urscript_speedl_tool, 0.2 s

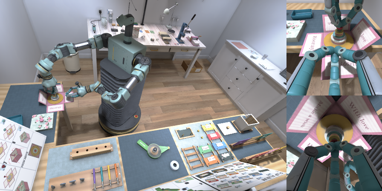R -521 911 762, 0 100 -1, 81 1 59, 0, tips 0 -5 146, 6 3 146, -4 4 146. L -424 931 773, -92 30 -26, -38 -48 79, 0, tips 0 8 146, 6 -4 147, -8 -3 147. Base. Camera 987, 14 72 68, 98 -19 0

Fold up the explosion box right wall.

speedl(in_tool([0.000, 0.000, 0.000, 0.00, 0.00, 0.00]), a=5) # right
rq_move(164) # right
set_thumb([0.000, 0.000, 0.000]) # right
set_index([0.000, 0.000, 0.000]) # right
set_middle([0.000, 0.000, 0.000]) # right
speedl(in_tool([0.086, -0.156, 0.004, 0.00, 0.00, 0.00]), a=5) # left
rq_move(254) # left
set_thumb([0.000, 0.000, 0.000]) # left
set_index([0.000, 0.000, 0.000]) # left
set_middle([0.000, 0.000, 0.000]) # left
set_base([0.000, 0.000, 0.00])
